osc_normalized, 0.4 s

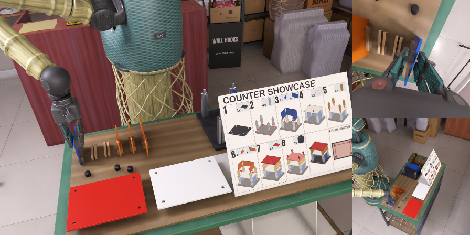R 560 -470 872, 0 0 -100, -17 -99 0, 24. Camera 1474 -425 1491, -78 29 -56, 39 92 -8

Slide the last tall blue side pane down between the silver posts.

[0.002, -0.003, 0.001, 0.000, 0.000, 0.000, 0.97]
